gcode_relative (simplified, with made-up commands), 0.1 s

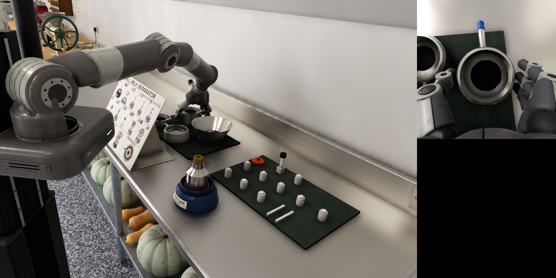R 300 801 57, -27 42 -87, 83 56 1, 129, tips 0 -77 176, 30 75 178, 0 75 178, -30 75 178. Base. Camera 489 -637 620, -6 90 -44, 99 9 6

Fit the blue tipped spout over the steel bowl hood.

G91 G1 X0.0 Y0.0 Z0.0 A0.0 B0.0 C0.0 S105.9
M100 (thumb) 0.0 1.5 0.0
M100 (index) 0.0 -2.1 0.0
M100 (middle) 0.0 -2.1 0.0
M100 (ring) 0.0 -2.2 0.0
